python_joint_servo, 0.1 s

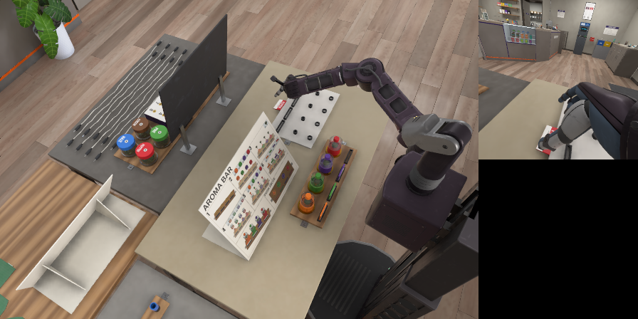R joints 99 36 -124 73 53 -68 148, 670 -314 122, 53 2 -85, 10 -99 4, 49, tips 13 -2 105, 13 81 106, 5 37 62, -8 33 56, -18 33 50. Torso joints 667. Base. Camera 91 569 1201, 39 -39 -83, -78 -62 -8
arm.servo_j([1.727, 0.623, -2.156, 1.266, 0.924, -1.189, 2.586])
arm.gripper.move(0.049)
arm.move_thumb(0.013, -0.002, 0.105)
arm.move_index(0.013, 0.081, 0.106)
arm.move_middle(0.005, 0.037, 0.062)
arm.move_ring(-0.008, 0.033, 0.056)
arm.move_little(-0.018, 0.033, 0.050)
torso.move(0.667)
base.move(0.000, 0.000, 0.000)

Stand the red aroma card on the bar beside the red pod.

arm.servo_j([1.699, 0.619, -2.156, 1.251, 0.908, -1.174, 2.600])
arm.move_ring(-0.008, 0.034, 0.056)
